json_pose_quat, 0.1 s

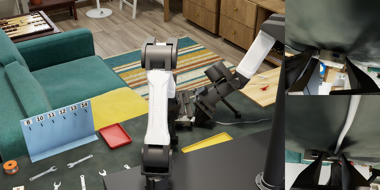R 399 6 20, 32 67 -67, -90 43 0, 46. L 413 64 27, 55 -52 -66, 44 84 -30, 63. Camera -650 551 886, 80 -25 -54, -33 -94 -5
{"right": {"position": [0.399, 0.006, 0.020], "rotation": [0.347, -0.488, 0.771, 0.217], "gripper": 0.046}, "left": {"position": [0.413, 0.064, 0.027], "rotation": [0.345, 0.159, 0.896, -0.229], "gripper": 0.063}}

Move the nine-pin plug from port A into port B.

{"right": {"position": [0.399, 0.005, 0.020], "gripper": 0.035}, "left": {"rotation": [0.344, 0.158, 0.896, -0.230], "gripper": 0.053}}
